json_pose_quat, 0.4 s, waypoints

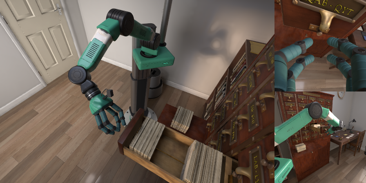R 647 -344 1155, 73 43 -54, 66 -66 37, 25, tips 18 -20 146, 18 20 147, -18 20 147, -18 -20 147. Camera 913 -352 1637, -66 21 -73, 27 96 3
{"arm": {"position": [0.647, -0.344, 1.155], "rotation": [0.018, -0.772, -0.415, -0.481], "gripper": 0.025, "thumb": [0.018, -0.020, 0.146], "index": [0.018, 0.020, 0.147], "middle": [-0.018, 0.020, 0.147], "ring": [-0.018, -0.020, 0.147]}}

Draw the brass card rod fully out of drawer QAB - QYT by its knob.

{"arm": {"position": [0.670, -0.326, 1.143], "rotation": [0.017, -0.772, -0.415, -0.481], "gripper": 0.015, "thumb": [0.018, -0.016, 0.146], "index": [0.018, 0.015, 0.147], "middle": [-0.018, 0.015, 0.147], "ring": [-0.018, -0.015, 0.147]}}
